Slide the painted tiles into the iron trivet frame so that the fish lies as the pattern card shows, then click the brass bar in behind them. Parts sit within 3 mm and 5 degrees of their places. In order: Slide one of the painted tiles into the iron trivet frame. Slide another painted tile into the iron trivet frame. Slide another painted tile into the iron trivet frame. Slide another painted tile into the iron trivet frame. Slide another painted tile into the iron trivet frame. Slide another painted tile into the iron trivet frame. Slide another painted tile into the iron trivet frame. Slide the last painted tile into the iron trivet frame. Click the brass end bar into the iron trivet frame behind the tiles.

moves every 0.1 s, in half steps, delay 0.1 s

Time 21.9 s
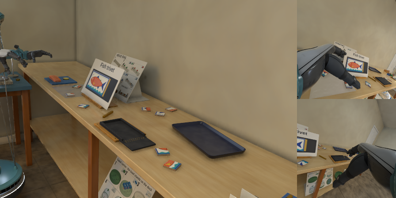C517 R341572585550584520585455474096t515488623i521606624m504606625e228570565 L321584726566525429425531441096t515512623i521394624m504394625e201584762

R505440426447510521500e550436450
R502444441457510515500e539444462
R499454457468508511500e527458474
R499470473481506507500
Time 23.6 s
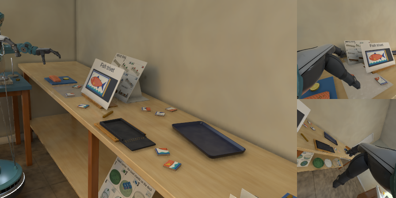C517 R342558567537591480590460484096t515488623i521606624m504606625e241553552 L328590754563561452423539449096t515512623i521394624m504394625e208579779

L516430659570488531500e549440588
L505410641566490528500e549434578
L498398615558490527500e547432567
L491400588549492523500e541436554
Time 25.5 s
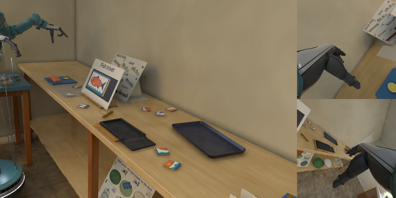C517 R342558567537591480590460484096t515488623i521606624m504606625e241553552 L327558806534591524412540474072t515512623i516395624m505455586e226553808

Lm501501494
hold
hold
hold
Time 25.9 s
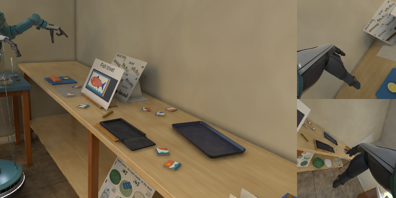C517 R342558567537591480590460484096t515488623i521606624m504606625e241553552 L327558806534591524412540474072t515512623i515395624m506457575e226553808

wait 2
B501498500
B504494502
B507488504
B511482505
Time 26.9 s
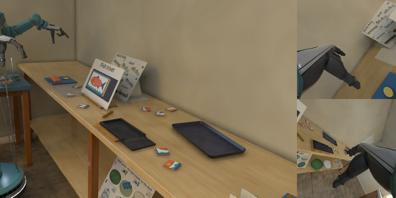C517 R353557558538591481591460487096t515488623i521606624m504606625e251553542 L332558796533591525413540471072t515512623i515395624m507457574e230553798

B526457513
B529454514
B531450515
B533447516
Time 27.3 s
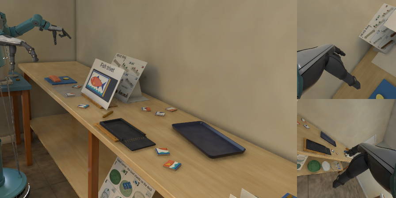C517 R372558544538591482591460491096t515488623i521606624m504606625e269553525 L341558781532591526414540468072t515512623i515395624m507457574e238553779

B535445517
B536443517
B537441517
B537440518
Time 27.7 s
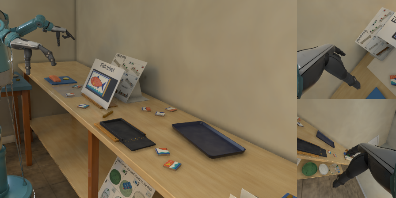C517 R396558527539591484591460495096t515488623i521606624m504606625e294553503 L353558763531591528416540463072t515512623i515395624m507457574e250553756

B538440518
B538441518
B537442518
B536443517
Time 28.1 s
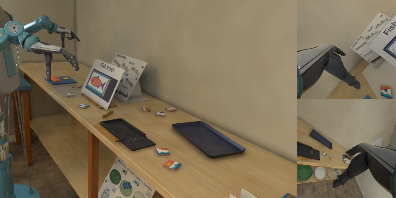C517 R423558511540591487592460501096t515488623i521606624m504606625e323553482 L367557744529591530418540459072t515512623i515395624m507457574e265553731

B534444516
B533447516
B531450515
B529453514
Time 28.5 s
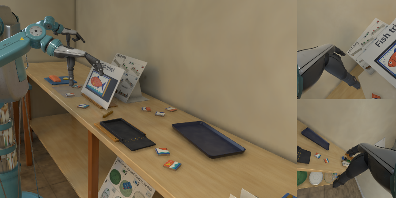C517 R446558499540591488591460505096t515488623i521606624m504606625e350553463 L379557729528591531420540455072t515512623i515395624m507457574e279553709

B527457513
B524462512
B521467510
B517472508
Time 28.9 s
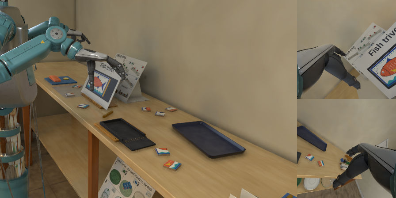C517 R468558488541591490591460509096t515488623i521606624m504606625e373553449 L391557715526591533422540452072t515512623i515395624m507457574e291553692

B514477507
B511482506
B507487504
B504493502
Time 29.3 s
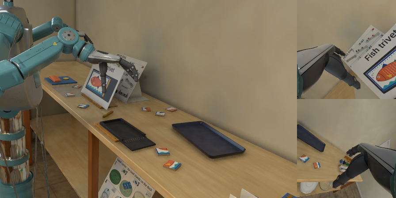C517 R479558484541591491591460511096t515488623i521606624m504606625e385553442 L397557709526591533423540450072t515512623i515395624m507457574e298553684

hold
hold
hold
hold
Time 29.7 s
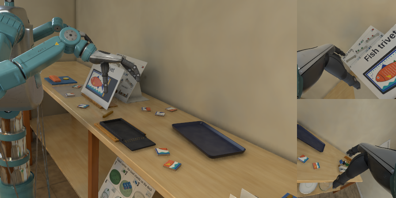C517 R479558484541591491591460511096t515488623i521606624m504606625e387553441 L397558709526591533423540450072t515512623i515395624m507457574e299553682

hold
hold
hold
hold
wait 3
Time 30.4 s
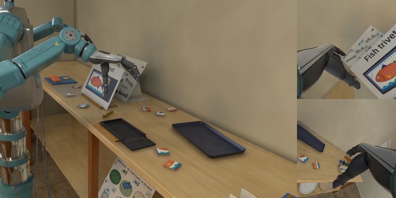C517 R479558484541591491591460511096t515488623i521606624m504606625e387553441 L397558709526591533423540450072t515512623i515395624m507457574e299553682

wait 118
L490524497495490497500t500496501i500510502
L479552496490478497500t500490502
L469574495487466494500t500489501i500509501
L465586494485456490500t500494500i500505500
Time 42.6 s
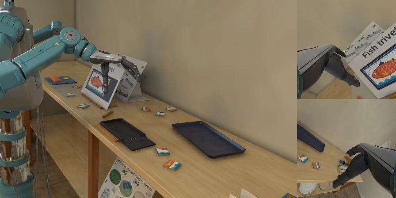C517 R479558484541591491591460511096t515488623i521606624m504606625e387553441 L394565708524592531430539440061t515506625i515404626m507457574e298557679

L463592493487448487500t500497500i500504500
L466588492489446486500t500496500e502566438
L466584492487444487500t500492501i500507501m500500499e510562440
L467580495486444488500t500499500i500501500m500499500
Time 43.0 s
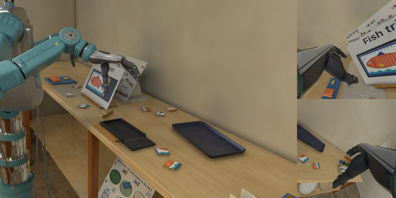C517 R479558483541591491591460511096t515488623i521606624m504606625e387553441 L387584706522593531462537415052t515499625i515408626m507457574e297571667

L469580495486444488500t500496500i500504500
L469580495485444490500t500488500i500511500m500500497
L469580495480446495500t500499500i500501500m499500500
L470578496473450500500t500504499i500494499m500500501e543534463
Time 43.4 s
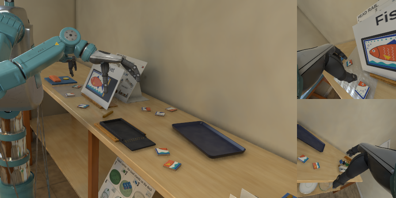C517 R479558483541591491591460511096t515488623i521606624m504606625e387553441 L380601705517595528503528404039t515491625i515417626m507456573e302583653

L474574498469454504500i500491499m500500502e550524480
L478568500468458511500e552520490
L479562501471466512500t500502500
L482556500477472511500
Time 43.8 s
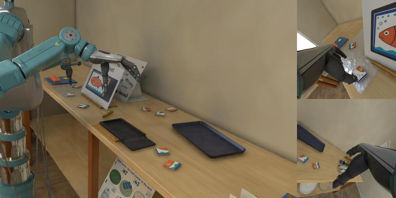C517 R479558484541591491591460511096t515488623i521606624m504606625e387553441 L374617704506599510534507406049t515497624i515409625m506456574e312589648

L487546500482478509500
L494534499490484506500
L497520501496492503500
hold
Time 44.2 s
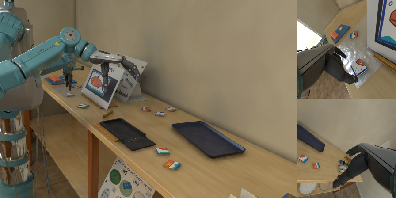C517 R479558484541591491591460511096t515488623i521606624m504606625e387553441 L371626703500600500547499412050t515498624i515409625m506456574e319591647

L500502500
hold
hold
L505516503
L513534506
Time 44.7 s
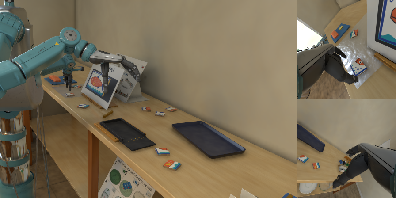C517 R479558484541591491591460511096t515488623i521606624m504606625e387553441 L371626704500600499547499412050t515498624i515409625m506456574e320591646

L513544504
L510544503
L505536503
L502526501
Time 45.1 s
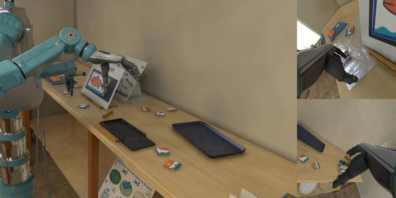C517 R480558484541591491591460511096t515488623i521606624m504606625e387553441 L374635705500600500547499412051t515498624i515409625m506456574e322592645

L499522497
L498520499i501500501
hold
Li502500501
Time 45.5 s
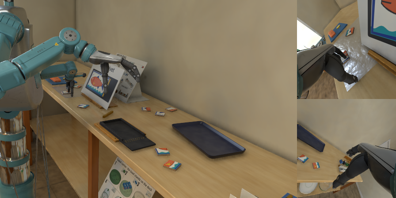C517 R479558483541591491591460511096t515488623i521606624m504606625e387553441 L374636705500600503547502412050t515498624i514409625m506456574e322592645

L498516499
L496500498e494496508
L496482498i503499501
L492464498
L487454494i500501500
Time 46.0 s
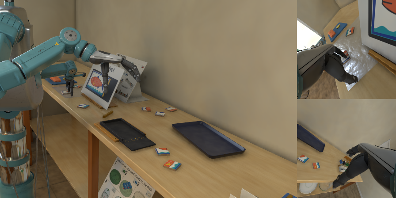C517 R480558484541591491591460511096t515488623i521606624m504606625e387553441 L374634705500600501547501412051t515498624i516408626m506456574e321592646

L488462492i499501499
L491476496
L496488500
L498494499
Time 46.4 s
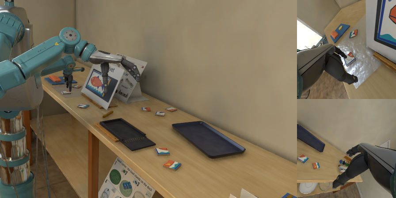C517 R479558483541591491591460511096t515488623i521606624m504606625e387553441 L371627703501600500547499412050t515498624i516409625m506456574e320591646

hold
Li499500500
L500500500
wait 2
L488482514500502500500
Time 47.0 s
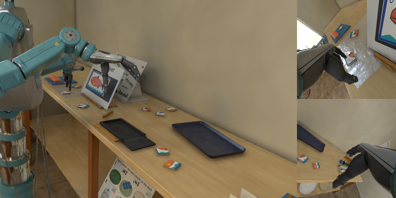C517 R479558484541591491591460511096t515488623i521606624m504606625e387553441 L371626703500600499547499412050t515498624i515409625m506456574e319591646

L473470531
L459480546500502500500
L452500552500504500500
L464514540
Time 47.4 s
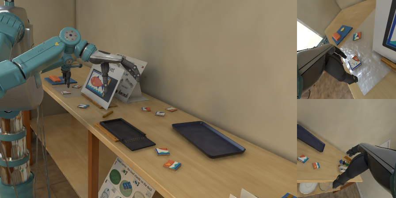C517 R479558484541591491591460511096t515488623i521606624m504606625e387553441 L366622709501600499546499411050t515498624i515409625m506456574e316590649

L481522520e484494505
L494518508
hold
hold
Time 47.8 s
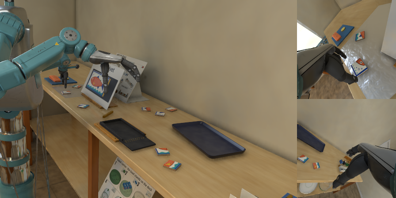C517 R479558483541591491591460511096t515488623i521606624m504606625e387553441 L361625715500600499545499411050t515498624i515409625m506456574e312588650

L500502500
hold
hold
hold
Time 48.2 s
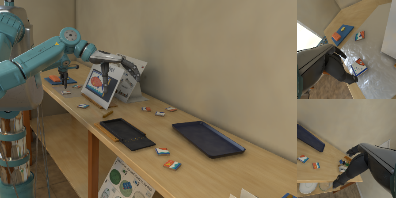C517 R479558483541591491591460511096t515488623i521606624m504606625e387553441 L361626715500600499545499411050t515498624i515409625m506456574e312588650

L506516501
L513534504
L515544505
L511546505
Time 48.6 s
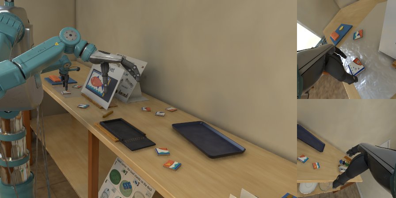C517 R479558483541591491591460511096t515488623i521606624m504606625e387553441 L363630715500600499545499411050t515498624i515409625m506456574e314589650

L505538503
L502528501
L501514498
hold
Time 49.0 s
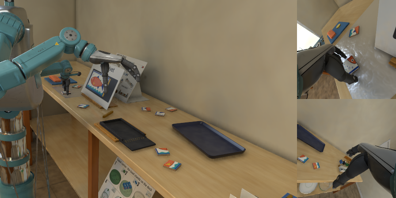C517 R479558483541591491591460511096t515488623i521606624m504606625e387553441 L364637716500600500545500411050t515498624i515409625m506456574e316590649

L500504500
hold
Li501500501
L500502500
Lt500497500i501504500
Lt500491500i501509500
Lt500488500i501510500
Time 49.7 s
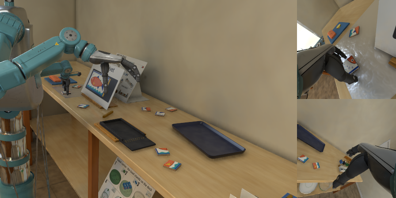C517 R479558483541591491591460511096t515488623i521606624m504606625e387553441 L364637716500600500545500411049t515497624i515410625m506456574e316590649

Lt500488500i500512500
Lt500489500i500512500
Lt500499500i500502500
Lt500495500i501506500m500500498
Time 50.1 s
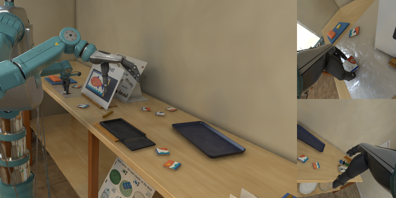C517 R479558483541591491591460511096t515488623i521606624m504606625e387553441 L364637716500600500545500411034t515486624i515419626m506456574e316590649

Lt501490499i502511499m500500497
L501502498t500488499i501512499m500500497
L501494498t500487498i501514498m500500497
L501484498t501487498i501515498m500500497
L500470500m500500497
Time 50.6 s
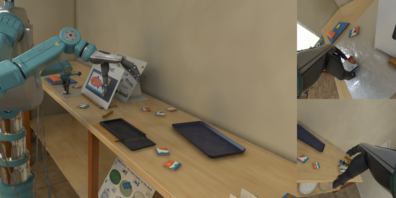C517 R479558484541591491591460511096t515488623i521606624m504606625e387553441 L364637716500600500545499411032t515485624i515420625m506456570e316590649

L497460501t501486498m500500497
L499456502
L500458500m500500497e495492515
L501474498
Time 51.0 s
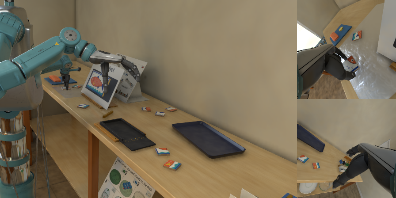C517 R479558484541591491591460511096t515488623i521606624m504606625e387553441 L364628716501600500545499411032t515485624i515420625m506456567e316589650

L500490500m500500497
hold
hold
L513480493500510500500m500499498
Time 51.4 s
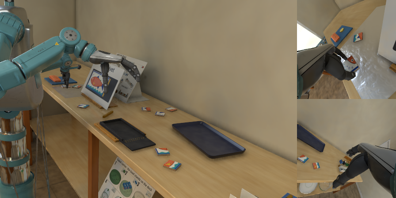C517 R479558484541591491591460511096t515488623i521606624m504606625e387553441 L364626716501600500545499411032t515485624i515420625m506456564e315588652

L527456482499520497500
L547440470500532496500
L564434463501540494500
L575430457502548492500
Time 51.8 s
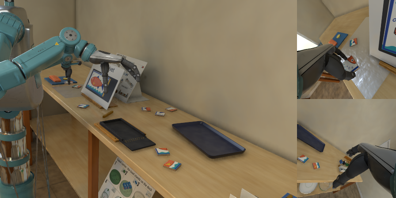C517 R479558483541591491591460511096t515488623i521606624m504606625e387553441 L371616711503600499528499404032t515485624i515420625m506455562e315588653

L580428453502554492500
L580432453502556492500e512486530
L577436454504558491500e512484533
L573438452505558489500
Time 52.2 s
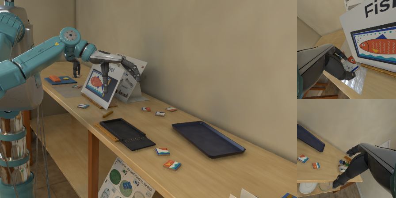C517 R479558483541591491591460511096t515488623i521606624m504606625e387553441 L386603703507600500495500400032t515485624i515420625m506455562e317586658

L569438452505558489500
L563440451507560490500
L558440446507560490500
L553440444507558490500
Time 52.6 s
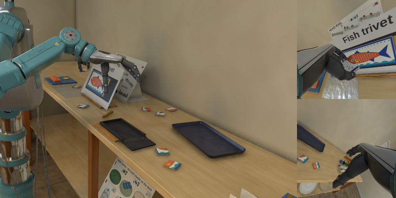C517 R479558484541591491591460511096t515488623i521606624m504606625e387553441 L402589691514599500448508415032t515485624i515420625m506455562e320582664

L547440441509558491500
L543442437510558489500
L538442434510558489500
L530442430512558490500
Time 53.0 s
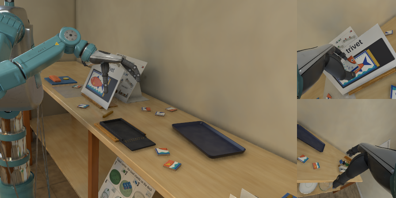C517 R479558484541591491591460511096t515488623i521606624m504606625e387553441 L412576678521598500419517444032t515485624i515420625m506455562e325579670

L525442428512558490500
L521442423512556490500
L516444419513556491500
L511442416516558490500
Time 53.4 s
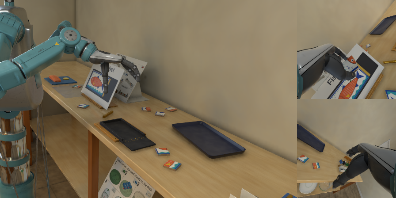C517 R479558484541591491591460511096t515488623i521606624m504606625e387553441 L418564662527596500405526484032t515485624i515420625m506455562e330574675

L508440412516558490500
L506438407516556490500
L505438404516554490500
L506438403516552490500
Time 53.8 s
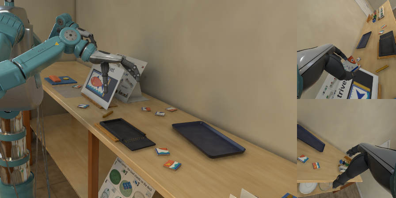C517 R479558484541591491591460511096t515488623i521606624m504606625e387553441 L419552643533594500409531527032t515485624i515420625m506455562e341567680

L506438407515548492500e598462491
L505446418512538495500e593464484
L505456433509528496500e579466481
L504466448506520496500
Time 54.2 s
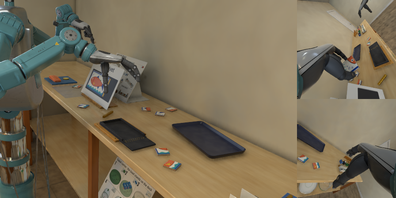C517 R480558484541591491591460511096t515488623i521606624m504606625e387553441 L421541627537593500423531555032t515485624i515420625m506455562e360559679

L503474463504514497500
L501486480501508498500
hold
hold
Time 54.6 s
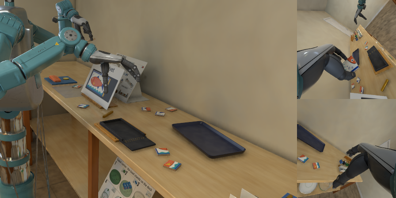C517 R480558483541591491591460511096t515488623i521606624m504606625e387553441 L421536618539592499430530565032t515485624i515420625m506455562e370554676

L500500500500500500500
hold
B503496498
B509489494
B515480490
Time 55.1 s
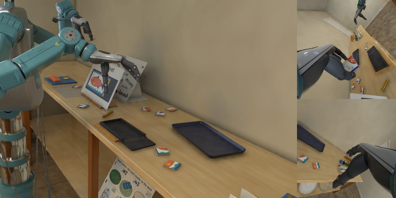C517 R479558483541591491591460511096t515488623i521606624m504606625e387553440 L421536618539592499430530565032t515485624i515420625m506455562e371554676

B521472487
B526464484
B530458481
B533454478
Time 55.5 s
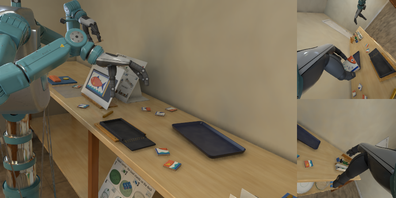C517 R487558472541591490591460508096t515488623i521606624m504606625e395553431 L434535609539592498432530567032t515485624i515420625m506455562e387554667

B536451476
B538448475
B539447475
B538447475
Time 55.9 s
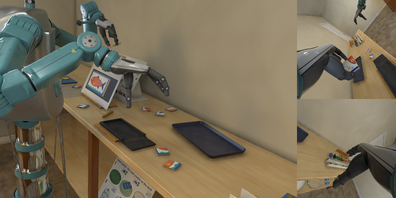C517 R504558444540591486592460500096t515488623i521606624m504606625e407553412 L461536584539592495438530572032t515485624i515420625m506455562e417554648

B537449476
B535452477
B532456479
B528461482
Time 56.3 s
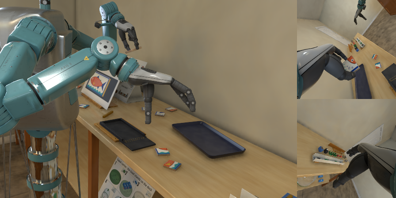C517 R518558415539591484591460494096t515488623i521606624m504606625e419553391 L486536558538592492443530577032t515485624i515420625m506455562e446554625

B524468485
B519475488
B513483492
B506491496
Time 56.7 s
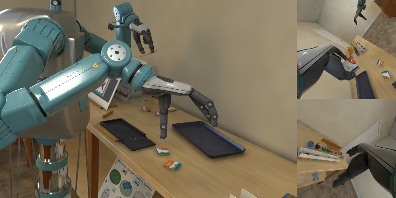C517 R526558396538591482591460489096t515488623i521606624m504606625e426553377 L501536541537592490447530579032t515485624i515420625m506455562e465554610

hold
hold
hold
L502500500
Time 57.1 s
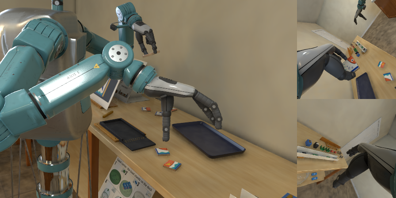C517 R526558394538591481591460489096t515488623i521606624m504606625e427553375 L503535538538592490448530580032t515485624i515420625m506455562e467554607

hold
hold
hold
hold
